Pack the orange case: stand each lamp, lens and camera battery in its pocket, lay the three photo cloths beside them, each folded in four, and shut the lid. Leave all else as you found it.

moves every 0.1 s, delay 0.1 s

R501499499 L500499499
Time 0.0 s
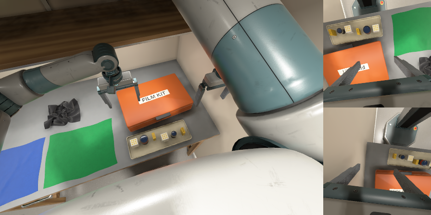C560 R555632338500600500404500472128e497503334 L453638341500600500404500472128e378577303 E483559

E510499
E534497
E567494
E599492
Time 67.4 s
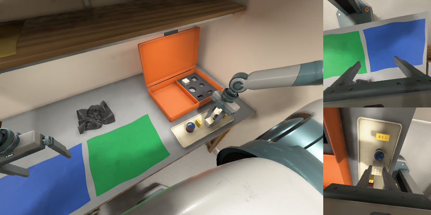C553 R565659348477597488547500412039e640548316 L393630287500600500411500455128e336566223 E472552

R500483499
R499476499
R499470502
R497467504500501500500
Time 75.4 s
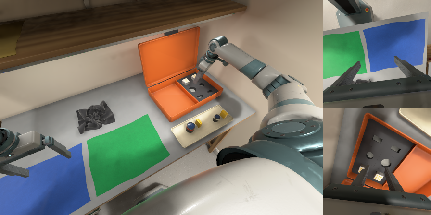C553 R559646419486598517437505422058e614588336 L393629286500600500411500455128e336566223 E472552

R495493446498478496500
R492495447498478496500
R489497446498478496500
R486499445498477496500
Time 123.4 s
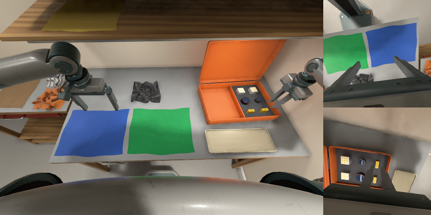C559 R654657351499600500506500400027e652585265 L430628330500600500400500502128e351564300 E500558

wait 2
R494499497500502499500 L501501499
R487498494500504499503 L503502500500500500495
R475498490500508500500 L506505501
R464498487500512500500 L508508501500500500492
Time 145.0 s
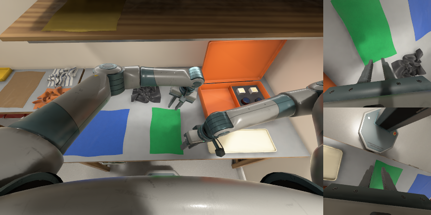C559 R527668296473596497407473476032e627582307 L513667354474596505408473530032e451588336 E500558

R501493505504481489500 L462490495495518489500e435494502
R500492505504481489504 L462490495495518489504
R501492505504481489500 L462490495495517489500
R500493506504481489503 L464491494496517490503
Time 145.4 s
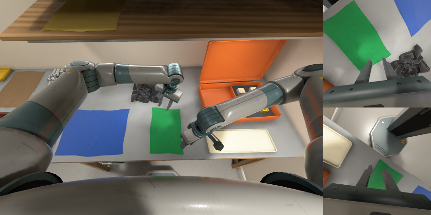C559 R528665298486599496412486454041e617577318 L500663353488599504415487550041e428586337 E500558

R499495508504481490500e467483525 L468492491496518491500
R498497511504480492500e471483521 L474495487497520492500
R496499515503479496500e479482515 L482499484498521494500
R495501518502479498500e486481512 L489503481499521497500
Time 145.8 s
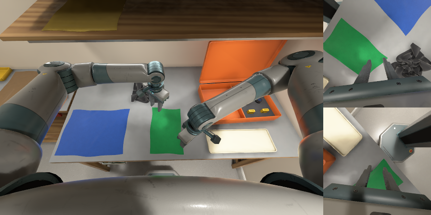C559 R528664301498600499424498435044e607572327 L490661350499600501427499569044e409584334 E500558

R495503520501479500500e491483508 L495506478500521498500
R494504521501478501500 L498507477500522499500
R494505522501478501500 L499507477500522499500
R493505522501478501500 L499507476500522499500
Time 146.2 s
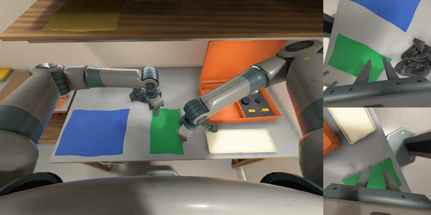C559 R526665307498600500441499419044e602566330 L488663344502600501445500583044e403584332 E500558

R493505522501478501500 L499507476500522499500
R493504522501478502500 L499507476500522498500
R493504522501478502500 L499506476500522498500
R493504522501478502500 L499506477501522499500
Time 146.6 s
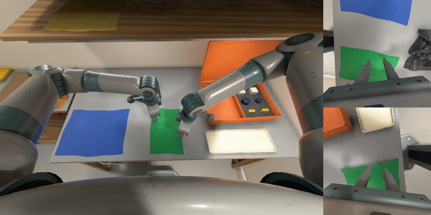C559 R524667316496600500468499405044e600562332 L487666335503600500472501596044e402585331 E500558

R494504520501479501500 L499506478501521499500
R495504518501482501500e491489505 L500505481500518499500
R496503514501486501500 L499504484500514499500
R496502509501490501500 L499503489500510499500
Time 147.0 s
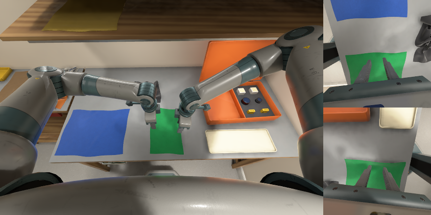C559 R522669323495600500489499401044e597558334 L487668329505600500493500600044e400586331 E500558

R498501504 L500501493
hold
hold
R500499500500500500500
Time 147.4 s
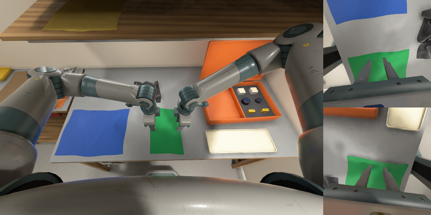C559 R521669325494600500498500400044e596557335 L487669326505600500502500600044e400586330 E500558

hold
R500499499
R500501498 L499501499
R500504498500501500500 L500504500500501501500
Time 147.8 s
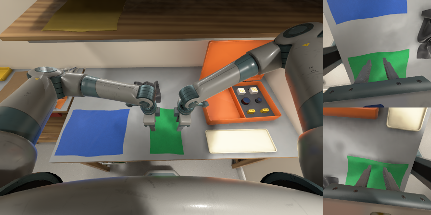C559 R521669326494600500498500400044e596556335 L487669326505600499502500600044e400586330 E500558

R500509498500502499500 L500510500500502501500e504501501
R499514498500502499500 L501515501500502501500
R499517498500502499500 L500519501501502501500
R498518497500502499500 L500520501501503501500
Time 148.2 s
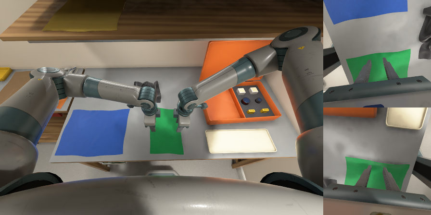C559 R521673325495600500496499400044e595559335 L487673327504600499504501600044e401587331 E500558

R498517498500502499500 L500518500
R499514498500502499500e498517498 L500514500
R500511499e502517496 L500511500500501500500
R500509498e505517495 L500509499
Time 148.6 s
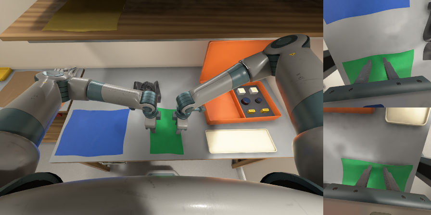C559 R521679325496600499494499400044e593564334 L487679327503600500506500600044e403590330 E500558

R500507499e505515495 L500507499
R500506498e502510497 L500506499
hold
R500502499 L500502499
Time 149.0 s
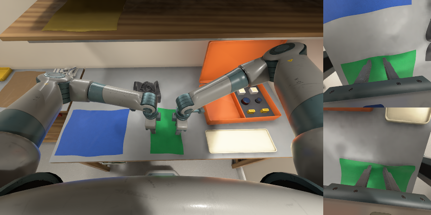C559 R521681325496600499493499400044e595570333 L487681327503600500507500600044e403592329 E500558

hold
hold
hold
R501501499501500500493 L500502499500500500493
hold
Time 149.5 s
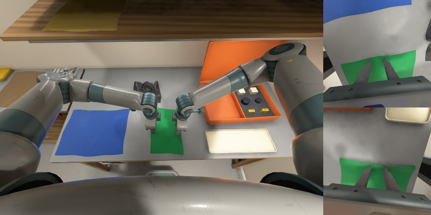C559 R521682325496600499493499400044e595570333 L487682327503600500507500600043e403592329 E500558

hold
hold
hold
R500501499500500500496 L500502499500500500496
hold
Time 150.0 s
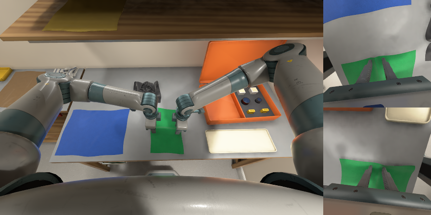C559 R521682325496600500493500400037e595570333 L487682327503600500507500600037e403592329 E500558

hold
hold
R500501499500500500494 L500502498500500500494
hold
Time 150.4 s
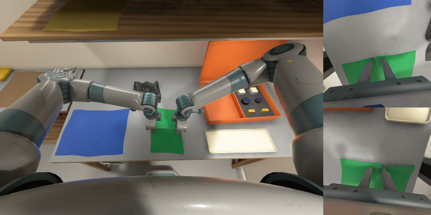C559 R521682325497600500493500400028e595570333 L487682327503600500507500600028e404592329 E500558

hold
hold
R500501499500500500495 L499502499500500500495
hold
hold
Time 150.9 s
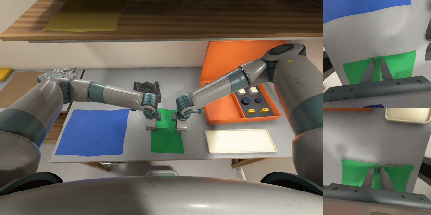C559 R521682325497600500493500400023e595570333 L487682327503600500507500600023e404592329 E500558

hold
R501501499500500500495 L499502499500499500494
hold
hold
hold
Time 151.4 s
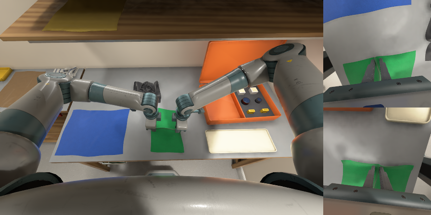C559 R521682325497600500493500400018e595570333 L487682327503600500507500600017e404592329 E500558

R500501499500500500494 L499502499500500500495
hold
hold
hold
R500501499500500500497 L499502499500500500496
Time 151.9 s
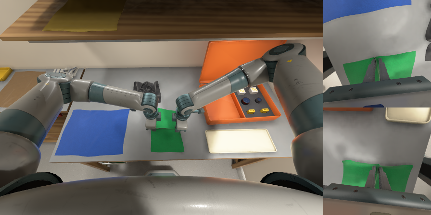C559 R521682325497600500493500400012e595570333 L487682327503600500507500600013e404592329 E500558

R500501499500500500505
hold
hold
R501501499500500500505 L499502499500500500497
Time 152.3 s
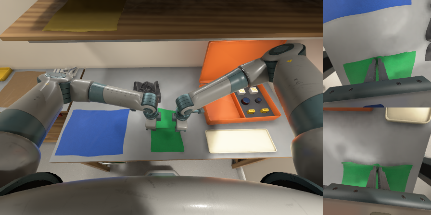C559 R521682325497600500493500400008e595570333 L487682327503600500507500600008e404592329 E500558

hold
L499502499500500500504
R500501499
R500501499500500500490 L499502499500500500495
hold
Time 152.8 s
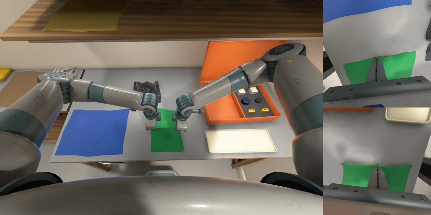C559 R521682325497600500493500400003e595570333 L487682327503600500507500600003e404592329 E500558

hold
hold
hold
hold
hold
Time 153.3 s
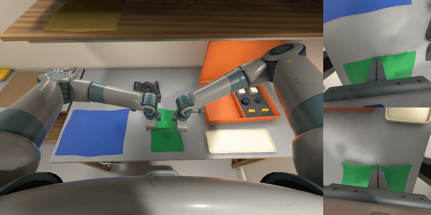C559 R521682325497600500493500400002e595570333 L487682327503600500507500600002e404592329 E500558

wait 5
R500501499500500500511
hold
hold
hold
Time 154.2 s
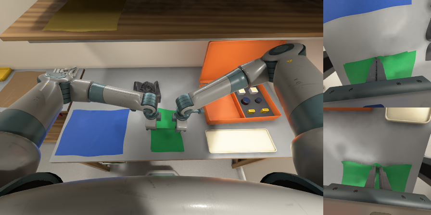C559 R521682325497600500493500400013e595570333 L487682327503600500507500600002e404592329 E500558

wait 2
L499501500
R498500499
R497499499 L499500500
R495499499 L499499500
R494498499
R493497499 L499498499
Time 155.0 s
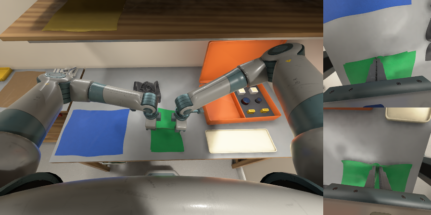C559 R520681325497600500493500400013e594570333 L487681327503600500507500600002e403592329 E500558

R494497499
R496497500 L500498499
L500498499
hold
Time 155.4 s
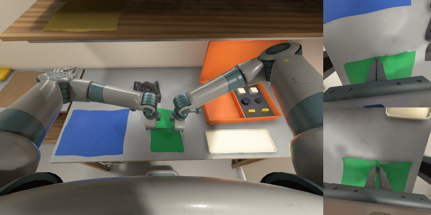C559 R518681325497600500493500400013e592570334 L487681327503600500507500600002e403592329 E500558

hold
hold
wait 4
R500500499500500500487
hold
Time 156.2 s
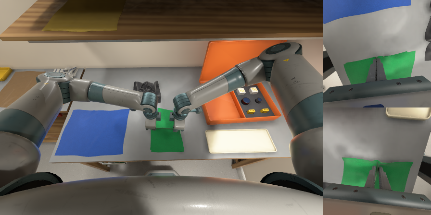C559 R518681325497600500493500400008e592570334 L487681327503600500507500600002e403592329 E500558

hold
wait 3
R502499499 L502499499
R504499499 L503499499
R506499499 L506499499
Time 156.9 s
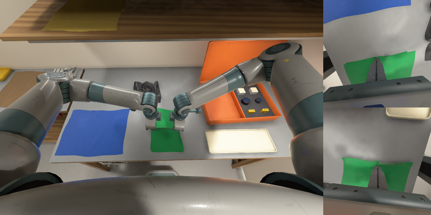C559 R518681325497600500493500400002e592570334 L487681327503600500507500600002e403592329 E500558

R508499498 L508500498
R510499498 L510500498
R510500498 L510499498
R508500499 L509499499
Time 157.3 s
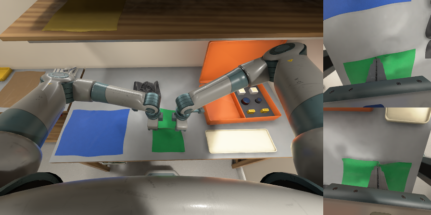C559 R521681325496600500493500400002e595570333 L490681327503600500507500600002e406592330 E500558

R506499499 L506499499
hold
hold
hold
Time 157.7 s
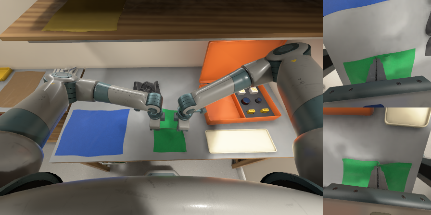C559 R523681325496600500493500400002e597569332 L492681327503600500507500600002e408593330 E500558

R500501499
R500502499
R500503499
R500502499
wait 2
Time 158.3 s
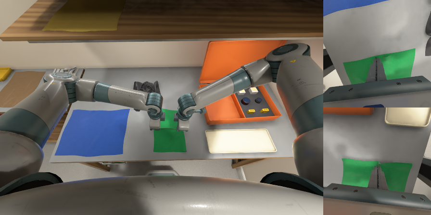C559 R523681325497600500493500400002e597570332 L492681327503600500507500600002e408593330 E500558

L501499499
L503499499
L505499499
L507499499
L507499499
